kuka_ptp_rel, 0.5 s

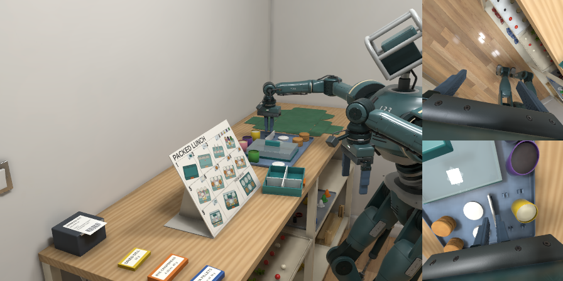R joints 79 89 -82 79 -91 88 -67, 363 -614 76, -1 -1 -100, 84 -55 0, 14. L joints 112 77 -88 122 -72 107 -132, 337 328 220, 0 0 -100, 0 -100 0, 110. Torso joints 384. Base. Camera 841 1389 751, -8 -94 -34, -99 10 -3

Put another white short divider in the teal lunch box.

R: PTP_REL {A1 -2.98, A2 -0.63, A3 -1.81, A4 -0.85, A5 0.82, A6 -4.76, A7 -0.74}
